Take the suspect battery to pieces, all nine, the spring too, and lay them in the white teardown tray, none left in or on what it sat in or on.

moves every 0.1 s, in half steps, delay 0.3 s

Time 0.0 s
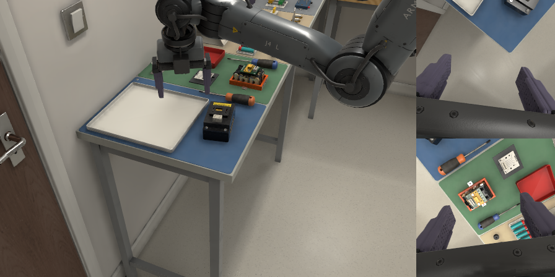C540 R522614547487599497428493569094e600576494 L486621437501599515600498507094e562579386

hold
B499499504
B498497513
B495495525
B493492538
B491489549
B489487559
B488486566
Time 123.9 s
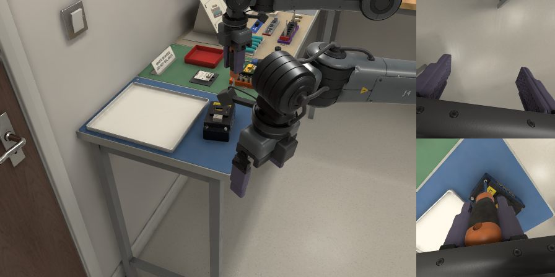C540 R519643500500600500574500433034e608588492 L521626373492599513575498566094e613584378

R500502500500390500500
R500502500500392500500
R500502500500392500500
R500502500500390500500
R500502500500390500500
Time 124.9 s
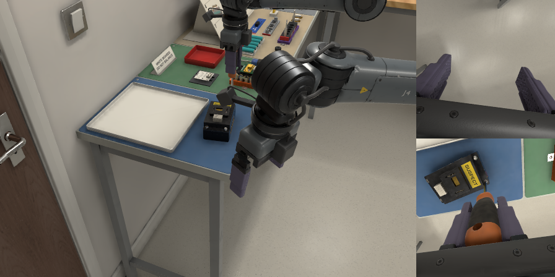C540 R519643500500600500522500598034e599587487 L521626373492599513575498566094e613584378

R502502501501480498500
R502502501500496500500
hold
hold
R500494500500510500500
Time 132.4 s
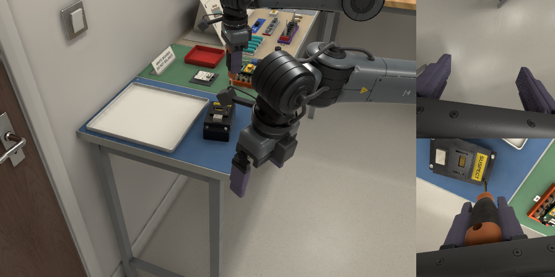C540 R519642500499600501472499596034e597587486 L521626373492599513575498566094e613584378

R502494501500510500500
R502486501500526500500
R501488503500560500500
R500498500501592498500
R499500502500606500500
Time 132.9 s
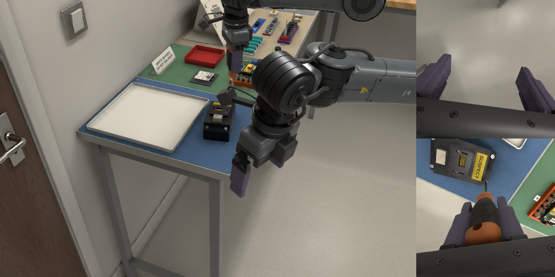C540 R520641500499600500481500598034e598586484 L521626373492599513575498566094e613584378

R498498499501608503500
R500498500502608501500
R500498500500610500500
R498498499499608502500
R500500500500608500500
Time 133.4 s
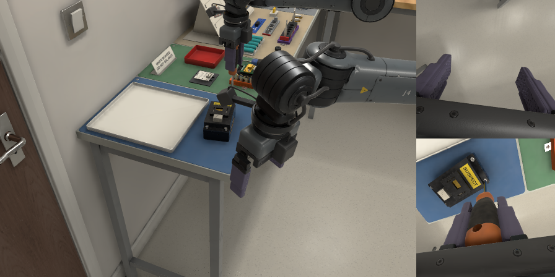C540 R520640500500600501570499571034e604587488 L522626373492599513575498566094e613584378

R499500502500608500500
R500498500500608500500
R502498501500608500500
R500498500500608500500
R500500500500608500500
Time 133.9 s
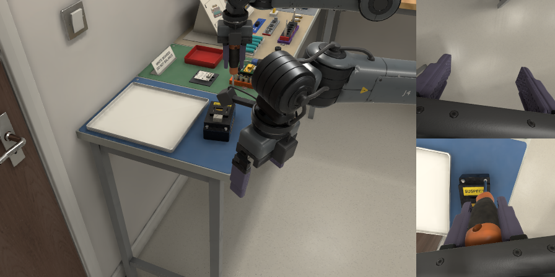C540 R520640500500600500593500465034e608588491 L522626373492599513575498566094e613584378

R500500500500608500500
R500498500502610501500
R500498500502600501500
R501496503501556503500
R500492504500508504500
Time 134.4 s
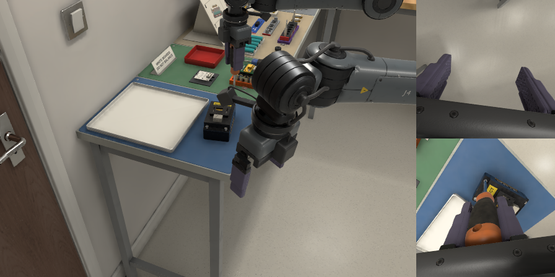C540 R519640500500600500526500403034e610588496 L521626373492599513575498566094e613584378

R501488507501482509500
R501484509502476512500
R500484511504478517500
R497486512505484524500
R497492512507494529500
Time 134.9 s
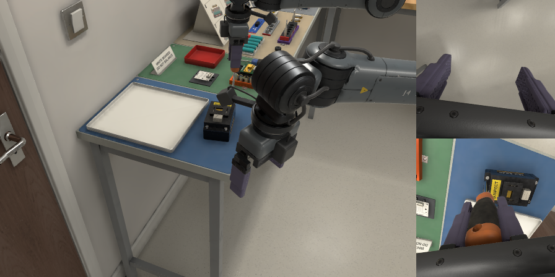C540 R520637502494600501512502401034e613588496 L522626373492599513575498566094e613584378

R496496509508502534500
R494498508504508536500e560490506
R494500508502514538500e558488501
R495502507502516536500e554486505
R496500509504516536500e550484504
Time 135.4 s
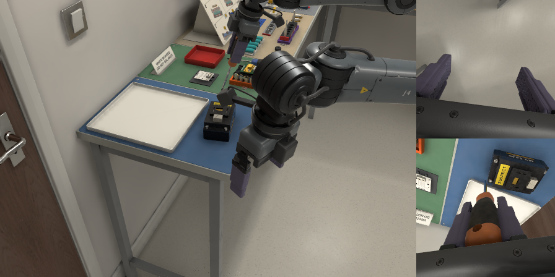C540 R519635505466594506514512402034e628586498 L522626373492599513575498566094e613584378

R494500508502516538500e547484492
R496500509502516538500
R498500510502514538500
R498502510502514538500
R499502513502514538500
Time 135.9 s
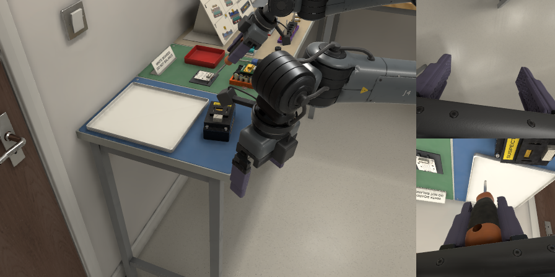C540 R517636507435574517492515402034e641582497 L521626373492599513575498566094e613584378

R500504515502514538500
R503506519502514538500
R506508522502514538500
R508512527502514536500
R509514530504514536500
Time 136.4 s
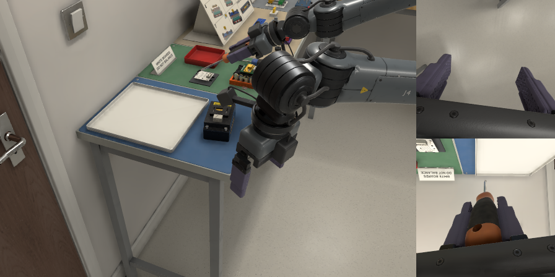C540 R517637511417550527475511404034e647579493 L522626373492599513575498566094e613584378

R510516533504514536500
R512518533503514534500
R511514526504510528500
R507510518502508520500
R502504510502504512500
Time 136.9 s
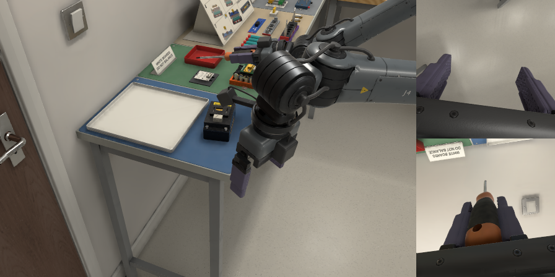C540 R520641519410519539460503408034e643581489 L522626373492599513575498566094e613584378

R501500503
hold
hold
hold
R500506500e500508500 L500506500e500508500
R500520500e500520500 L500518500e500520500
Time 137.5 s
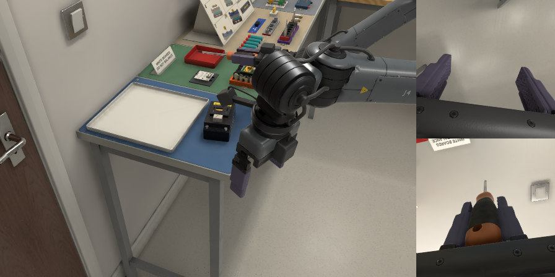C540 R522643522410509543457500410034e640582488 L522626373492599513575498566094e613584378

R500532500e500532500 L500532500e500534500
R500542500e498540499 L500544500e500540500
R500550500e494544500 L500552500e501542503
R500550500e496542500 L500550500e500542504
R499542502e500542500 L500542500e500540500
R500538500e502540501 L500538500e500540500
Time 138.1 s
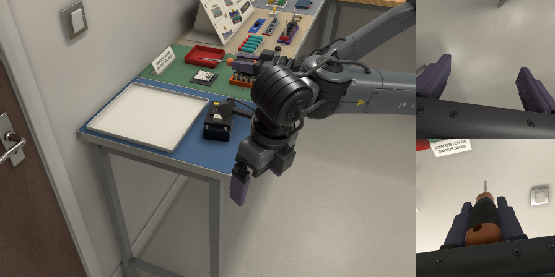C540 R522653522410509543457500410034e639591488 L521636373492599513575498566094e613592379

R500538500e502540501 L500538500e500540500
R500540500e500540500 L500540500e500540500
R500542500e500540500 L500542500e500540500
R500538500e503540499 L500538500e500540500
R500538500e502540501 L500540500e500540500
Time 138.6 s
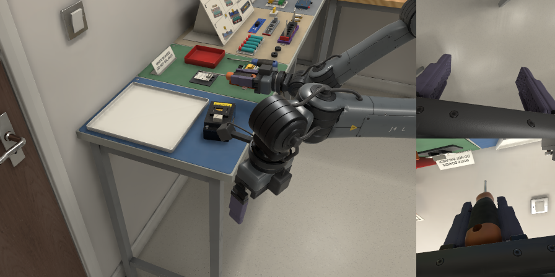C540 R521663522410509543457500410034e639603488 L522646373492599513575498566094e613604379

R500540500e502540501 L500540500e500540500
R500538500e503540499 L499538502e498540499
R500530500e507538499 L500530500e500540496
R500518500e508528501 L500518500e500532496
L500508500e499514497
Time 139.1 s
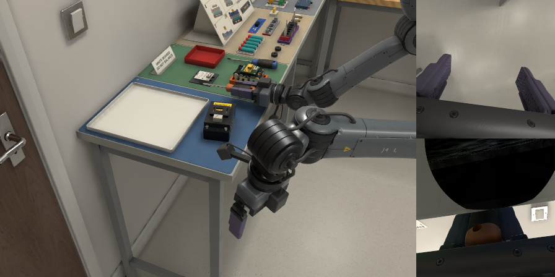C540 R521675522410509543457500410034e639614488 L522659373492599513575498566094e613615379

hold
L498500499
R500502500
hold
R500502500
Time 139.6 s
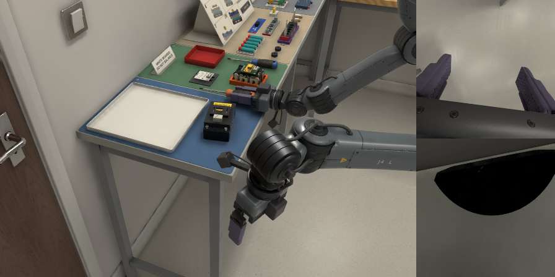C540 R521678522410509543457500410034e640617488 L521661373492599513575498566094e613619378

R500508500
R500512500
R500514500
R500512500500500500514
R500506500
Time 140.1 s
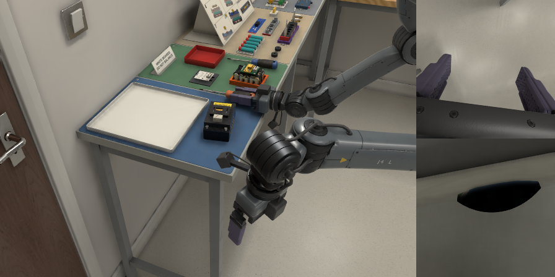C540 R522679522410509543457500410034e639618488 L521661373492599513575498566094e613619378

hold
hold
hold
hold
R500496500
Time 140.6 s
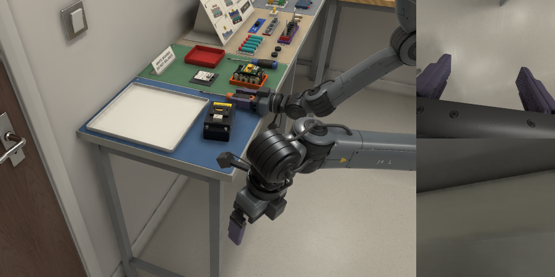C540 R521681522410509543457500410048e638618488 L521661373492599513575498566094e613619378

R503484499
R506470496499498497500
R508460492495496491500e543482520
R508458490492492484500e551480534
R507464488489490480500e547478533
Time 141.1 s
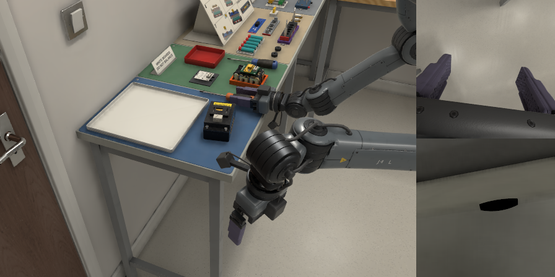C540 R522676521410511542458500409048e642617488 L521661373492599513575498566094e613619378

R505472487489490480500e539480527
R504476484490490478500
R504478484495488476500
R506480481512480472500
R507482479532470466500
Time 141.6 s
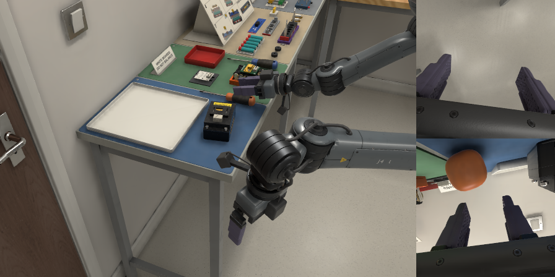C540 R524667517411533532466499406048e653611496 L521661373492599513575498566094e613619378

R508486475553456462500
R509488473567444459474
R510490472573438461500
R510492467571436465500
R513494464569432466500
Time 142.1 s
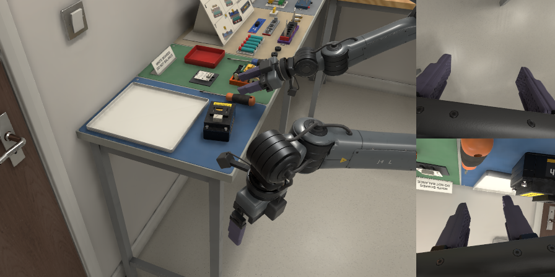C540 R526663511416551519504540408048e657607510 L521661373492599513575498566094e613619378

R513496464566428467500
R511496463564424473500
R512496462560420475500
R514498461558418477500
R514498461554416479500
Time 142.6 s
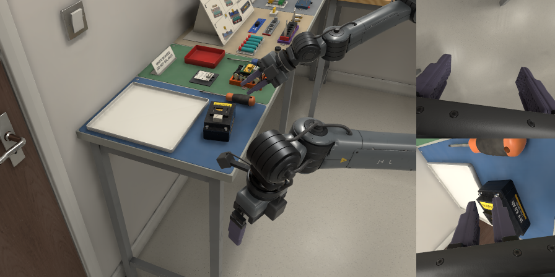C540 R530661501429570503569571483022e651604531 L521661373492599513575498566094e613619378

R514496461551412482500
R514496461547410485500
R514496461543408490500e418474556
R515496459540406493500e415480542
R517496459535404493500e409482531
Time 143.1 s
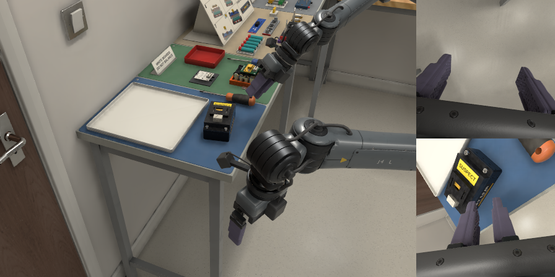C540 R534660490445583489554545572022e632596554 L521661373492599513575498566094e613619378

R514494461532402496500e405486521
R514494461527402498500e408490511
R517496459523400501500e417492502
R516496461520398504500e428494496
R515496465517406507500
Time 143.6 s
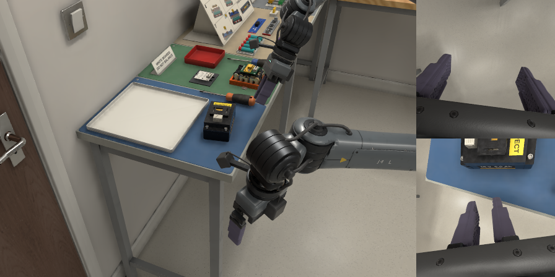C540 R538659479464590475470514594022e608591562 L521661373492599513575498566094e613619378

R512496472512426507500
R508496482507450505500
R503498493501476503500
hold
R500500500500500500500
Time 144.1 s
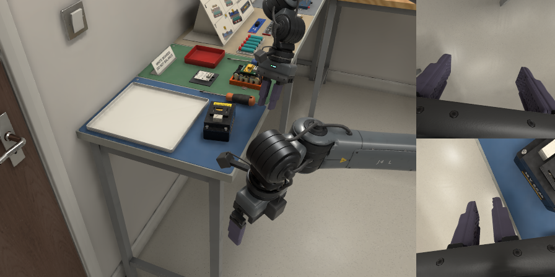C540 R541658472479592468417500556022e594590560 L521661373492599513575498566094e613619378

hold
R501500498
B500499501
B499492506
B497480516
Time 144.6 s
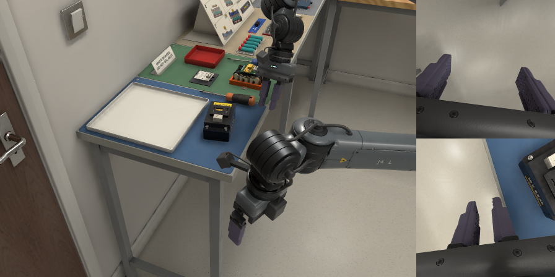C540 R541658472479592467415500553022e593590560 L521661373492599513575498566094e613619378

B495467526
B493456534
B492447540
B492441545
B492439547
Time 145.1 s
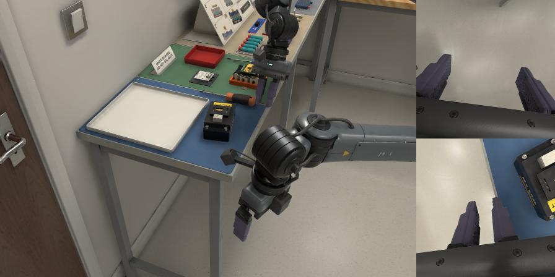C540 R538658478482592466412500547022e583590570 L525661378491599512570498571094e616619390

B493439547
B493441546
B493446542
B494454536
B495464528
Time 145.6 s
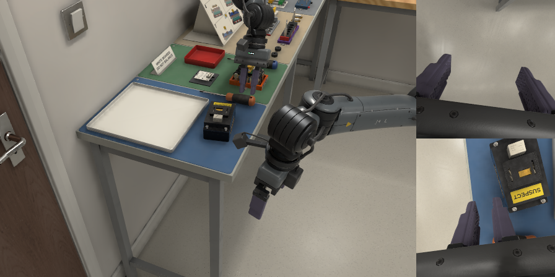C540 R527658494488592463405500530022e555590592 L532661393489599510556498583094e619619421

B496476519
B498488510
hold
hold
hold
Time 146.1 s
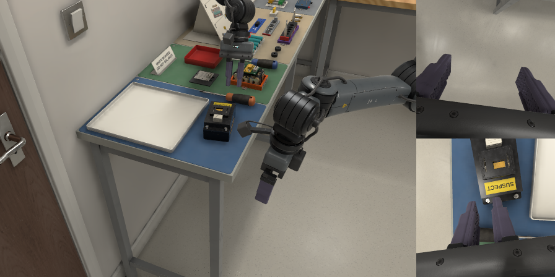C540 R520658502492592462402500521022e538590602 L535661401488599509548498588094e619619437

hold
hold
hold
R500508500507500499500
R501516503515500495500
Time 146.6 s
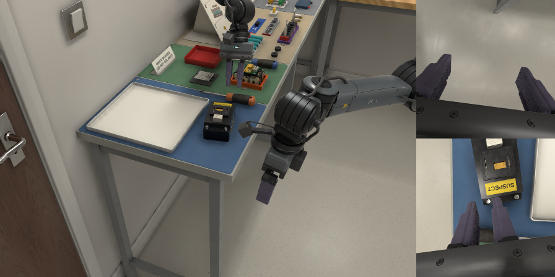C540 R520658501492592462402500521022e538590602 L535661401488599509548498588094e619619437

R500522500522500494500e463526443
R499528502528500495500e450522429
R499528502530500495500e450518423
R502526501528500495500e435494427
R501528503526500494500e424472433
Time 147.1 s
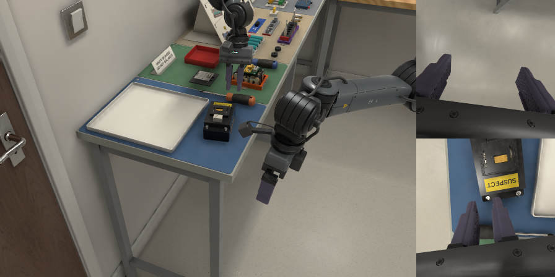C540 R520664502496598480402500521022e531595591 L535661401488599509548498588094e619619437

R495534507524500495500e434470440
R498536506517500496500e460480457
R501536503e479486478
R502524501e492492494
R500510500e498498499
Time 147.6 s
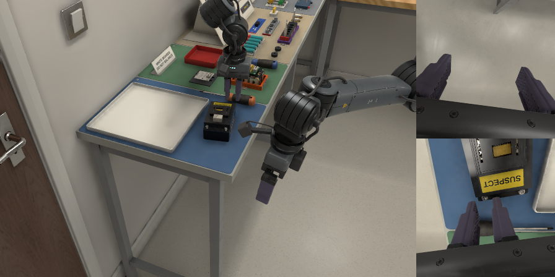C540 R520673502500600500402500521022e515590574 L535661401488599509548498588094e619619437

hold
R500500500500498500478
hold
hold
hold
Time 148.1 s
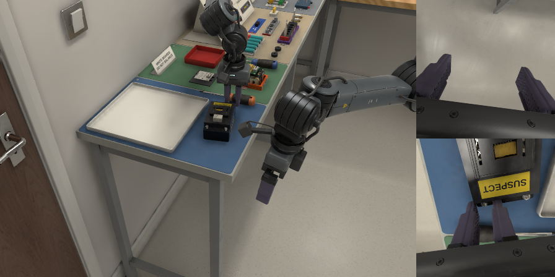C540 R520675502500600500402500520022e514589573 L535661401488599509548498588094e619619437

hold
hold
hold
R500490500
R500474500e482478497
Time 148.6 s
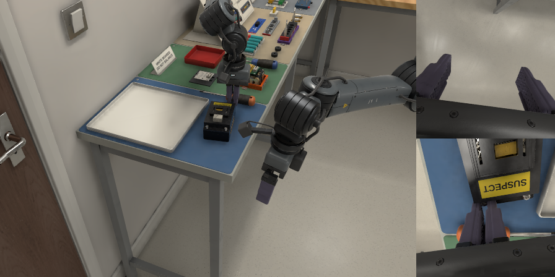C540 R520675502500600500402500520008e514589573 L535661401488599509548498588094e619619437

R500466500e474466494
R500468500e474468494
R502478501e483478495
R500490500
R500498500
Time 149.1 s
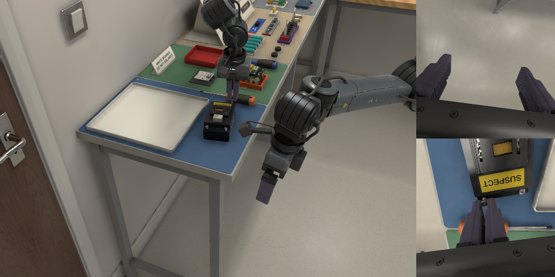C540 R520668502500600500402500520008e510584573 L535661401488599509548498588094e619619437

hold
hold
R488490497e490486498
R469476491498502499500e476464494
R440478483493504501500e474454500
R412496476488506503500e485466509
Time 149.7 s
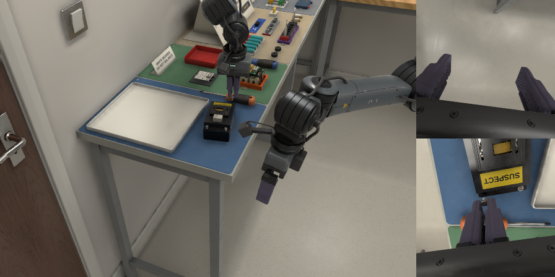C540 R520667502500600500402500520008e508581572 L535661401488599509548498588094e619619437

R399508473484508506500e495482513
R395512471482510507500e502494512
R393512470482508506500e504504506
R395512471482508506500
R395512471482510507500
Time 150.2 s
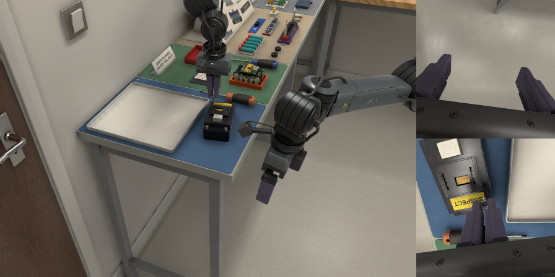C540 R499665497497599490403499526008e504574573 L535661401488599509548498588094e619619437

R395512471482510507500
R395512471482508506500
R395512471482508506500
R400518471482508507500
R405526473484508506500
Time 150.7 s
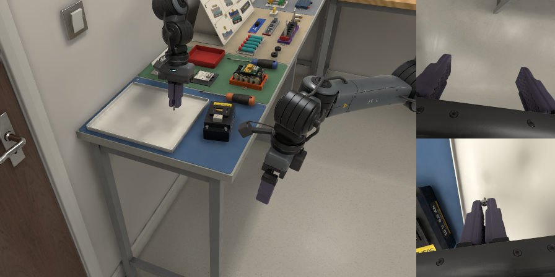C540 R466669488490596473406500535008e504576569 L535661401488599509548498588094e619619437

R432538480490506504500
R470550489495504502500
R494550498
R502536501499500502514
R502520501
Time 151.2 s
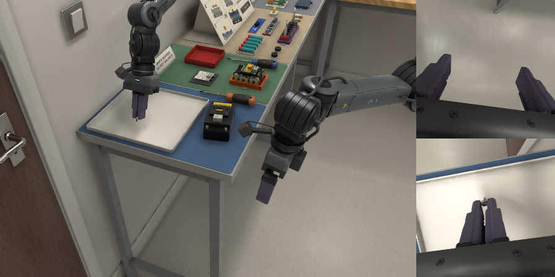C540 R445676482484592463408500540008e503580556 L535661401488599509548498588094e619619437

R502508501
R501502498
hold
hold
hold
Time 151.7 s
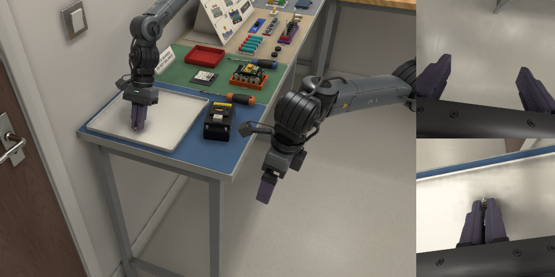C540 R446683483483591463408500540020e504582554 L535661401488599509548498588094e619619437

hold
R500478500503500499500
R502452501505498498500
R508428508508496497500
R523420512510494496500
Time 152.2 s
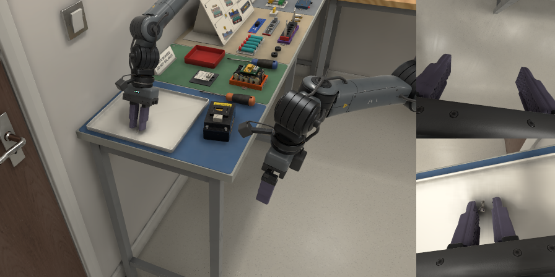C540 R446681482484592463408500540022e504582554 L535661401488599509548498588094e619619437

R554442521515492495500
R581472530516492494500
R597492537516492492500
R599500537518492494500
R597504537518492494500
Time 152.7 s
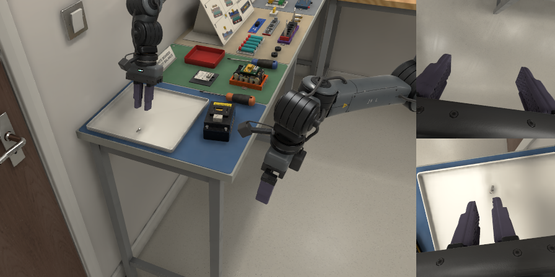C540 R457665487489596473406499535022e501574565 L535661401488599509548498588094e619619437

R597506537516492494500
R597504537516492494500
R597502537516492494500
R596502536516492494500
R592502534516492494500
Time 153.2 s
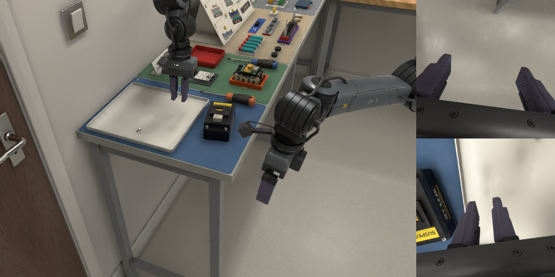C540 R486665498495599489404499526022e504573573 L535661401488599509548498588094e619619437

R572500526513494495500
R549502518508496497500e498498495
R524502510505498498500e495494496
R507500503
hold
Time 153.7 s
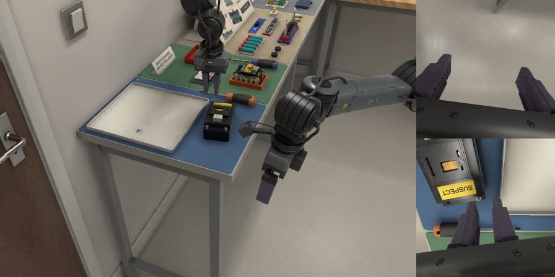C540 R506666505499600500402499521022e505574575 L535661401488599509548498588094e619619437

hold
R500520500
R500540500
R501544503
R499536502
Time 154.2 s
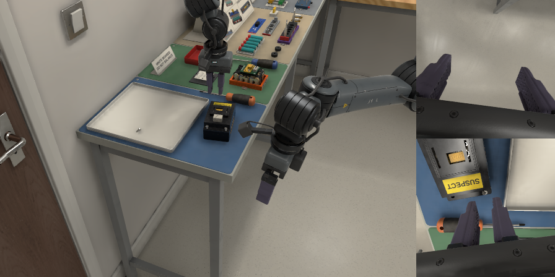C540 R506669505500600500402500521022e505574574 L535661401488599509548498588094e619619437

R498520499
hold
hold
R502500501500500500478
hold
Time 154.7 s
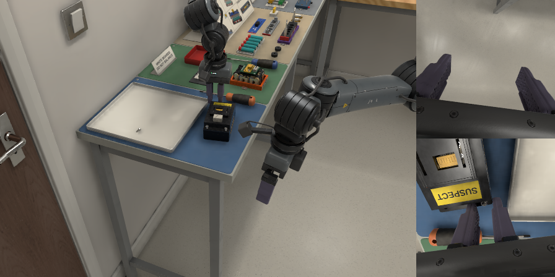C540 R506675505500600500402500521022e506577573 L535661401488599509548498588094e619619437

R500500500
hold
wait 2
R500498500
R500484500
R500470500
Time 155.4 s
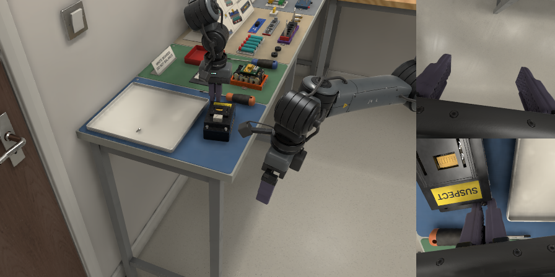C540 R506675505500600500402500521008e506577573 L535661401488599509548498588094e619619437

R500466500
R500470500
R500484500
R500496500
R500500500
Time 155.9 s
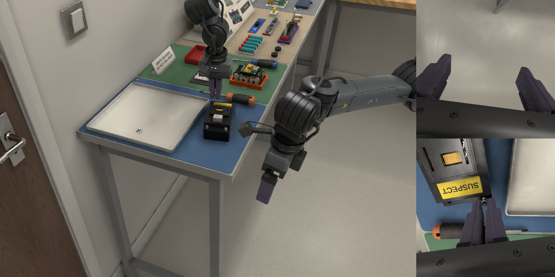C540 R506668505500600500402500521008e505575574 L535661401488599509548498588094e619619437

hold
R498498499
R485486494497500501500
R466476483496500500500e489480495
R439484470490504502500e488480493
R418502457482508506500
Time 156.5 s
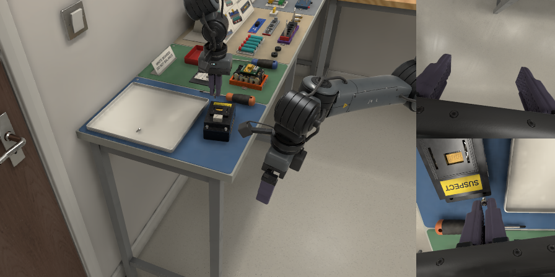C540 R505666505500600500402500521008e505574574 L535661401488599509548498588094e619619437

R412514452480510507500
R409516453477512508500
R407514452477512508500
R409516453477510508500
R410516451477510508500
